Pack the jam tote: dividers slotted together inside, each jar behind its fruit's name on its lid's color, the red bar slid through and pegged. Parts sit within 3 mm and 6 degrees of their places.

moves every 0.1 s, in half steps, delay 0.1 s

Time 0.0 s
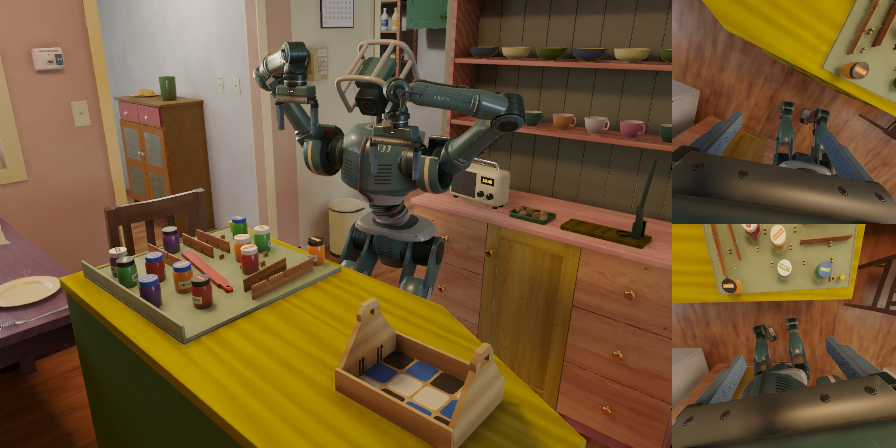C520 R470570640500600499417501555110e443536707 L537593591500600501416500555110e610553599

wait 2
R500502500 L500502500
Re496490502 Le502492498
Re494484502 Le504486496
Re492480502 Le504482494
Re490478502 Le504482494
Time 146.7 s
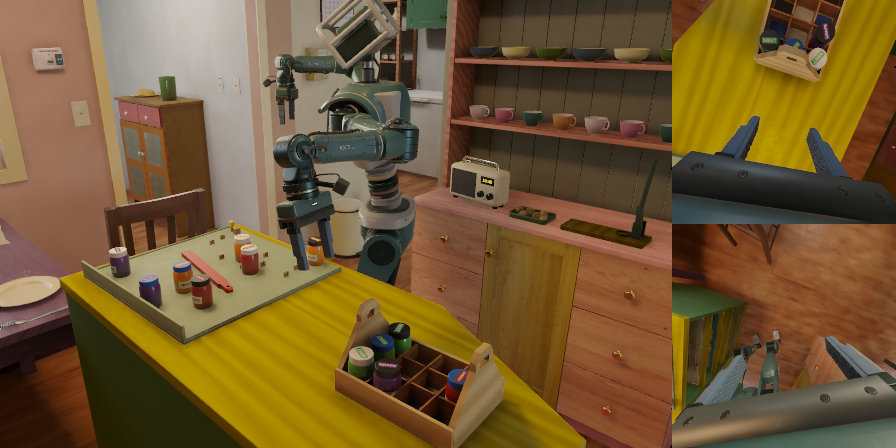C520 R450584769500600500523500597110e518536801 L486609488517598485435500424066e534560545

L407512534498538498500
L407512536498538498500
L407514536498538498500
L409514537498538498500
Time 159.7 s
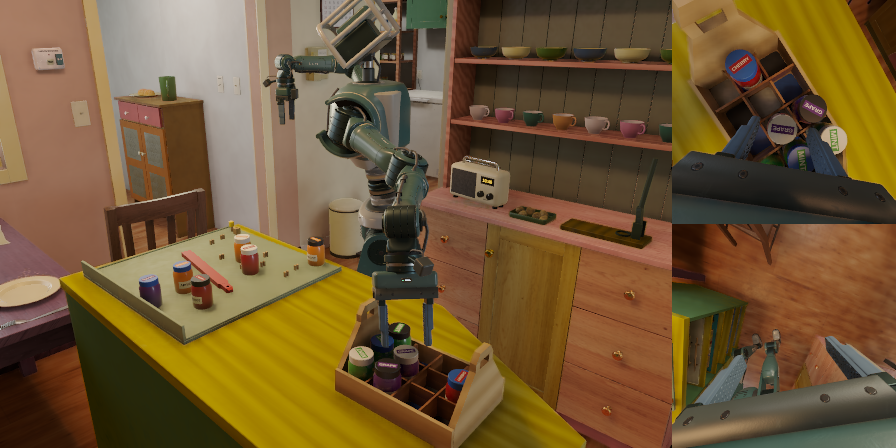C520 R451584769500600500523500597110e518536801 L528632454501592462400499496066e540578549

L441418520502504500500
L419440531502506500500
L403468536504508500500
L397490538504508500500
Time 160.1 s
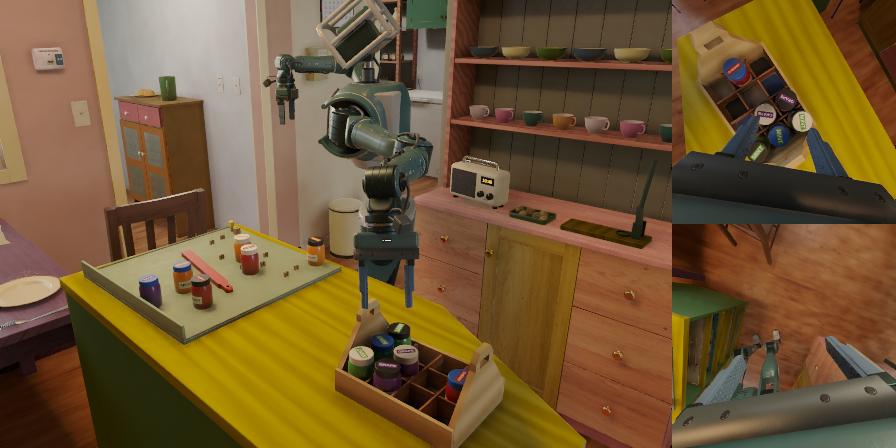C520 R451584769500600500523500597110e518536801 L514614459500593463400499500066e542568549

L393504540504508500500
L392508542504508500500
L396510542504508500500
L396510544504508502500
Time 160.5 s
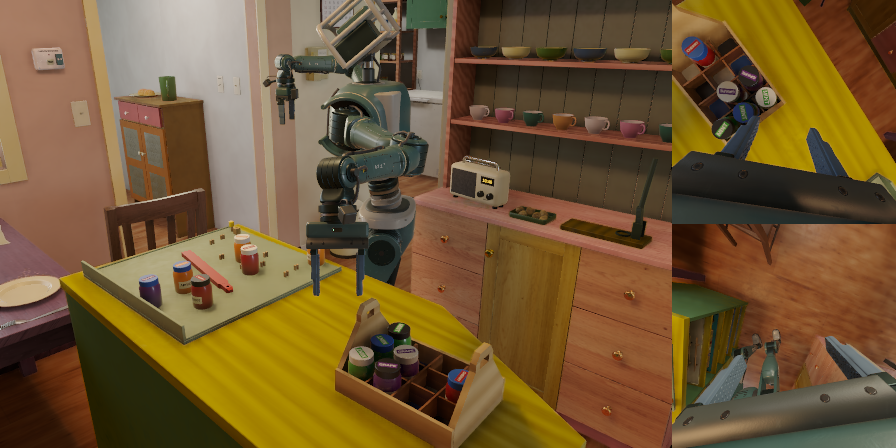C520 R450584769500600500523500597110e518536801 L495615467498594466400500505066e539568547

L398510546504508502500
L398510548506508500500
L396510550506508500500
L398512552504508500500
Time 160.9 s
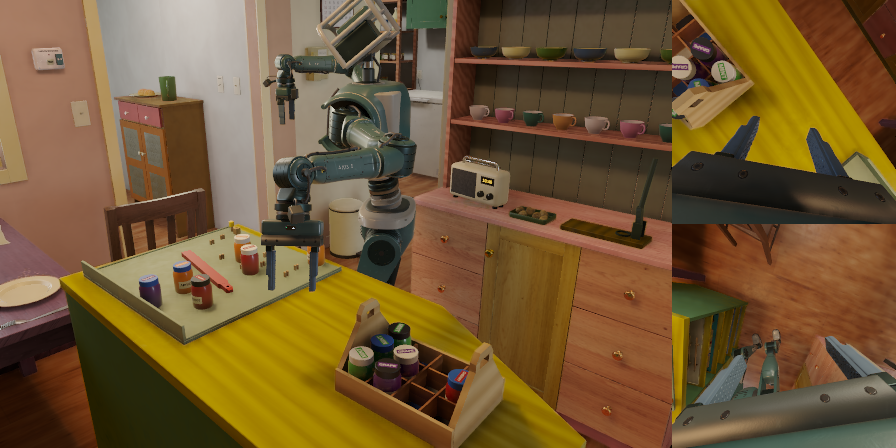C520 R451584769500600500523500597110e518536801 L474617476496595469401499510066e531568544

L400510552504508500500
L400510554504508500500e442504488
L402510556504508500500
L400510558504508500500
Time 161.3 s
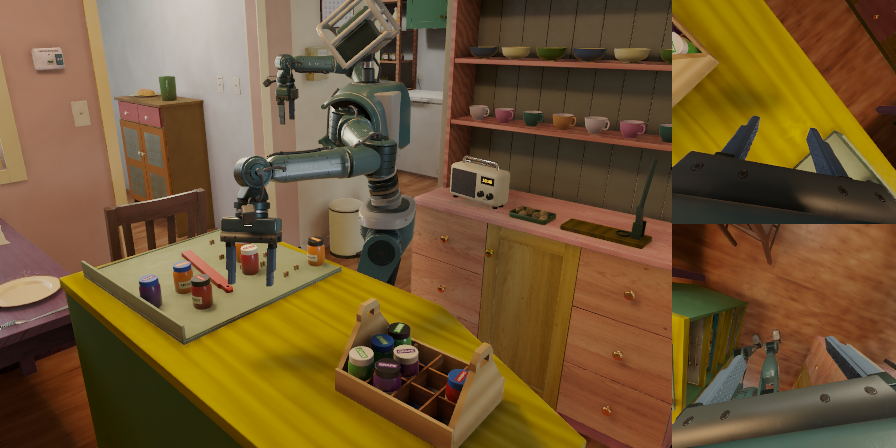C520 R451584769500600500523500597110e518536801 L453619487495596472401500516066e520568541

L402510560504508500500
L404510560504508500500
L404510562504508500500
L406510564504508500500
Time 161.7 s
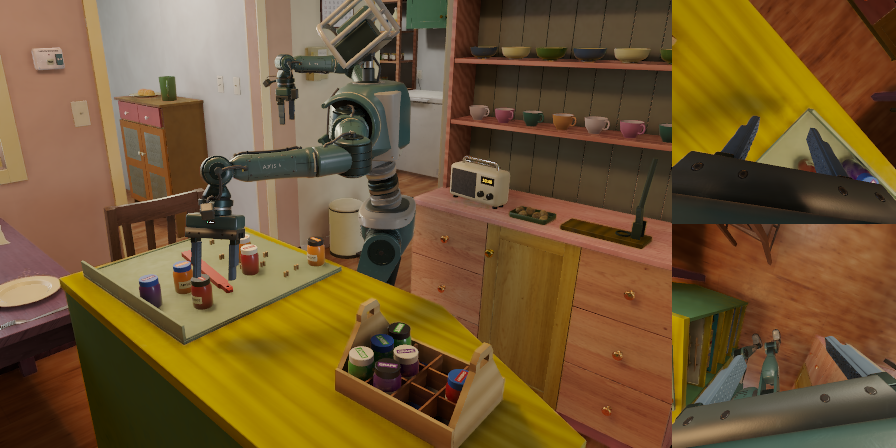C520 R451584769500600500523500597110e518536801 L433621500494597475402500521066e506567540

L408510566504508500500
L407510568504508500500
L407508568504508500500
L409510568504508500500
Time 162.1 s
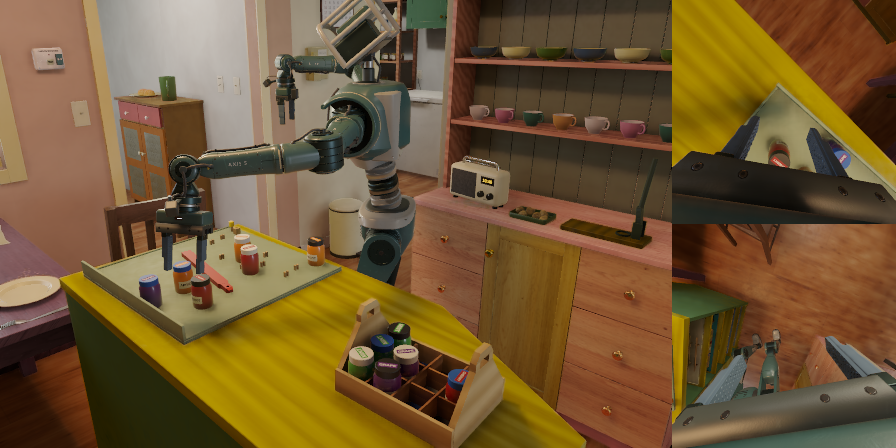C520 R451584769500600500523500597110e518536801 L411623515493597478404500527066e485564543

L411514567504506500500
L414522565502506500500
L428532555502504500500
L447540540e445504530
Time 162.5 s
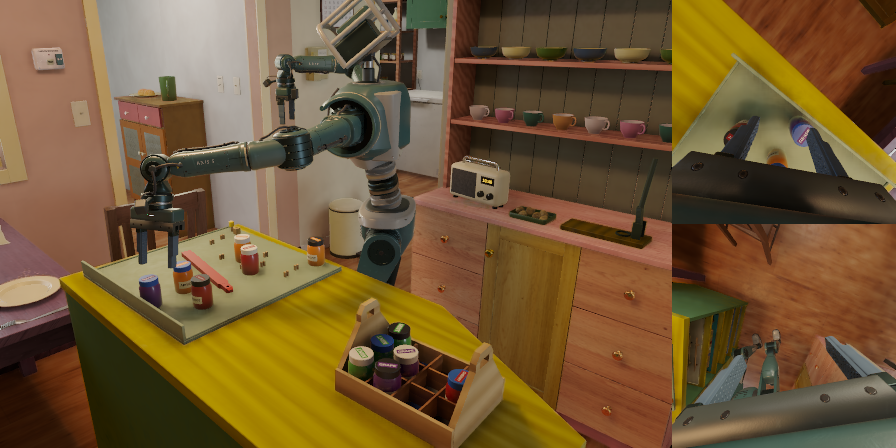C520 R450584769500600500523500597110e518536801 L392627529493598481405500532066e469565550

L473536521e467504519
L488526506e484504509
L500514500500502500500e496500500
L500506500
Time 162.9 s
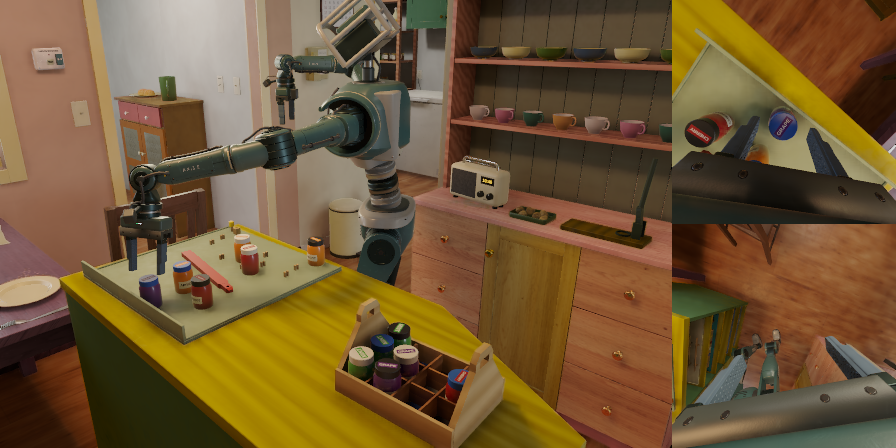C520 R451584769500600500523500597110e518536801 L387634532493598481405500532066e464565553

hold
hold
hold
L500506500
L500512500500498500500
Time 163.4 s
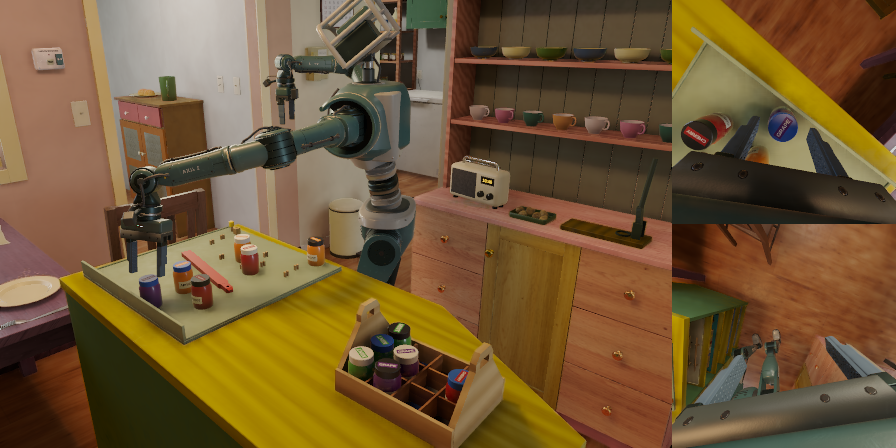C520 R450584769500600500523500597110e518536801 L387634532493598481405500532066e464565553

L500522500
L500528500500500500490
L500526500
L500520500
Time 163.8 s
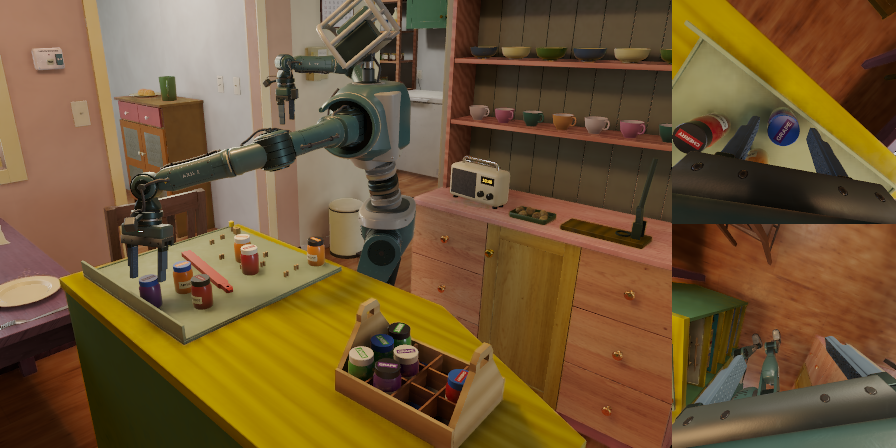C520 R450584769500600500523500597110e518536801 L387638532493598481405500532062e463566553

hold
hold
hold
L500500502500500500476
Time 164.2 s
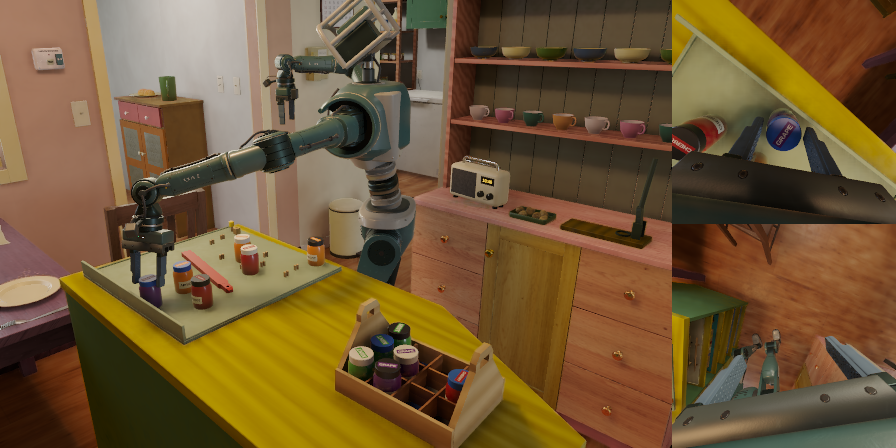C520 R450584769500600500523500597110e518536801 L387641532493598481405499532056e463567554

hold
L500500500
hold
hold
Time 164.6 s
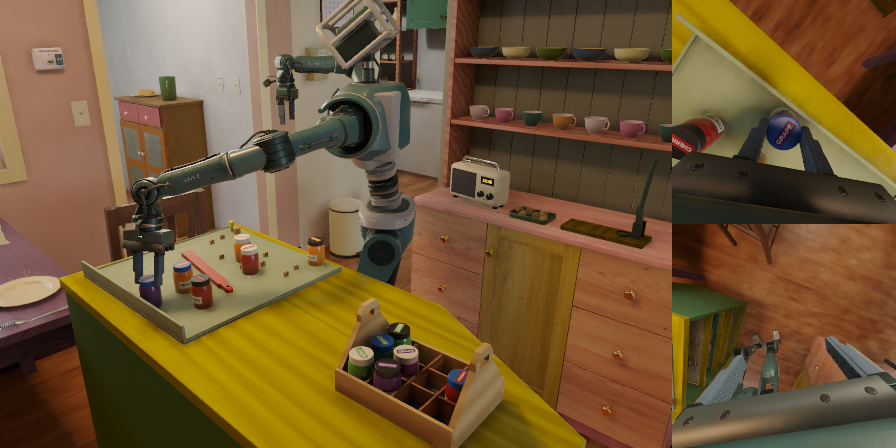C520 R450584769500600500523500597110e518536801 L387641533493598481405499532043e463567554

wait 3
L500490500
L500478500
L500454500
L502434498
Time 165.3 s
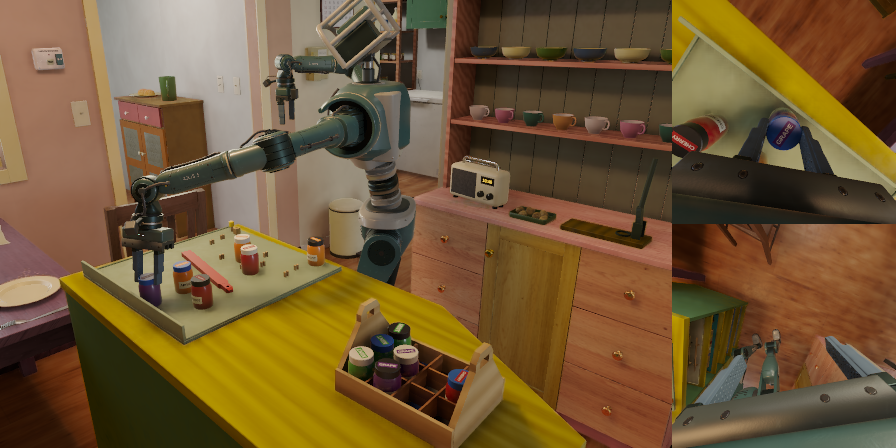C520 R450584769500600500523500597110e518536801 L387639532493598481405499532043e463567553

L512416492
L525410483500498500500
L549422468500496500500
L570442453500496500500
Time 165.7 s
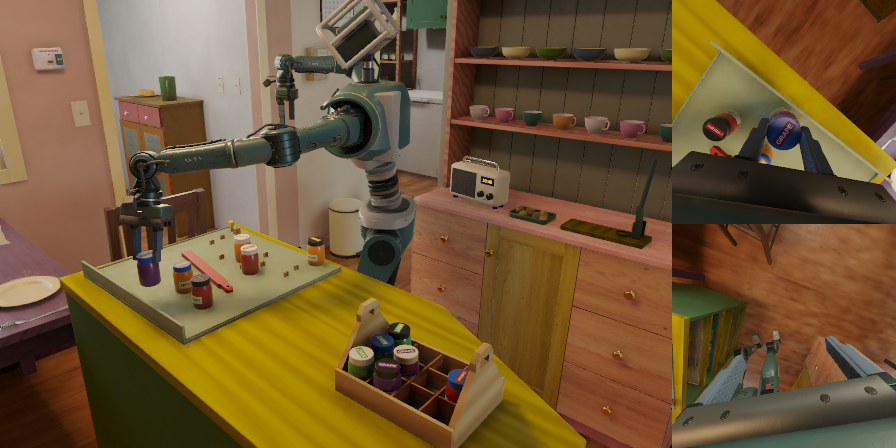C520 R450584769500600500523500597110e518536801 L391621530493598481405499532043e471563549

L584464443500494500500
L590478441500494500500
L592486440500492498500
L594488440500492498500
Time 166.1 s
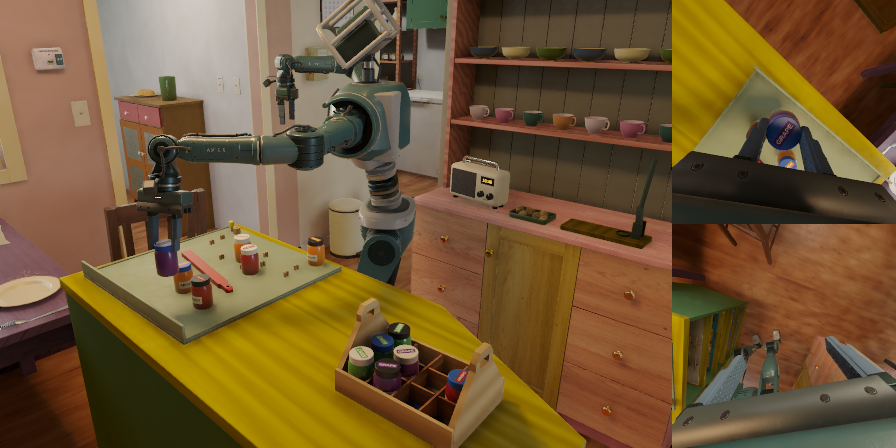C520 R451584769500600500523500597110e518536801 L406614520493598481404499528043e483564544

L594488440500492500500
L594488442500494500500e574520491
L596488446500494500500e572526495
L596488446500492500500
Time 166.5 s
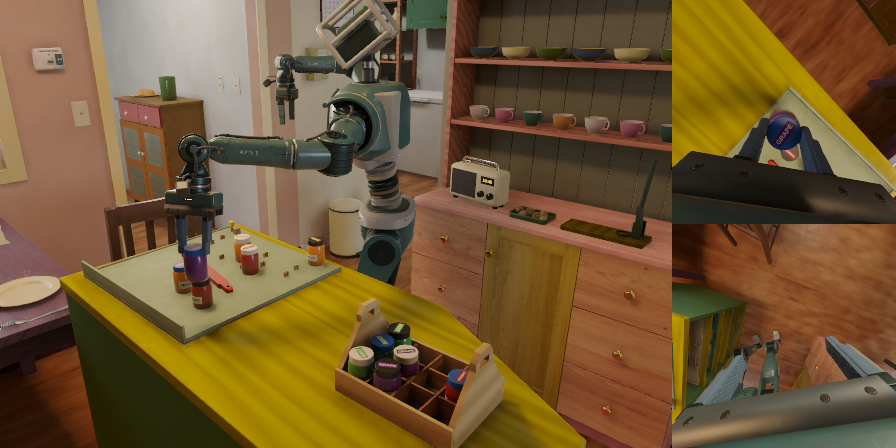C520 R451584769500600500523500597110e518536801 L428611507494598481403499523043e503568540

L596488448500492498500
L598488448500492498500
L600488450500494500500
L600488452500494500500
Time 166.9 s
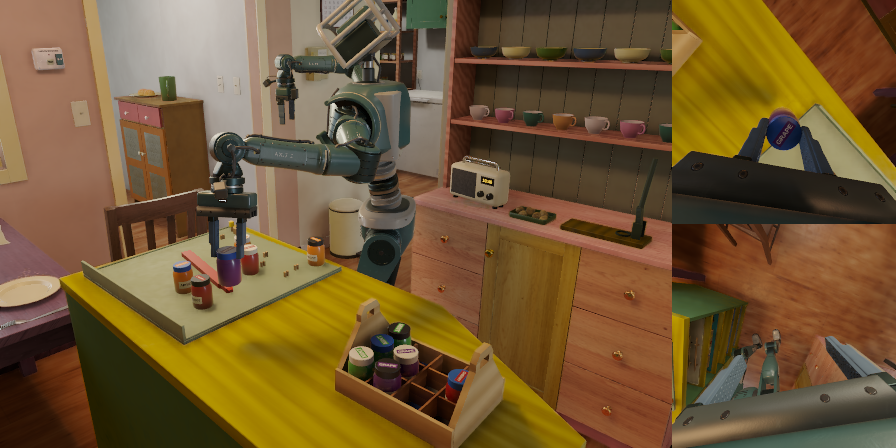C520 R450584769500600500523500597110e518536801 L448608496496598480402499517043e517571541

L598486454498492498500e550512510
L598486456498492498500
L600486458500492500500
L603486460500494500500
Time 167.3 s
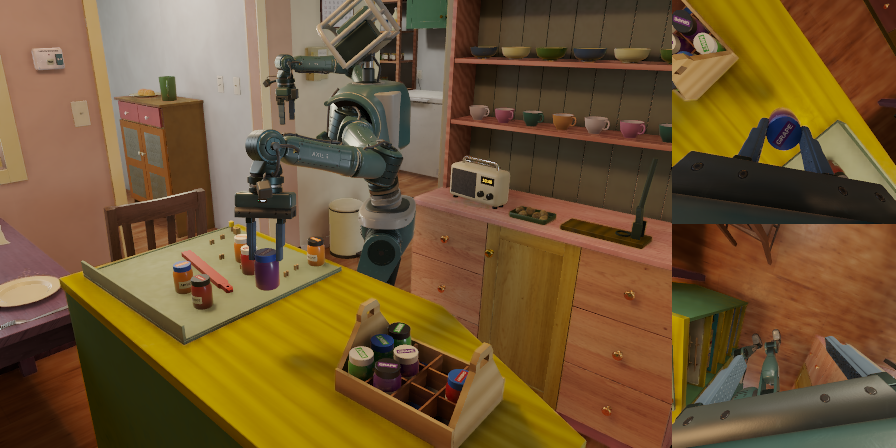C520 R450584769500600500523500597110e518536801 L469606486497598479401499513043e528572544

L603488462500494500500
L603488462500492500500
L603488464500492500500
L601488466500492500500
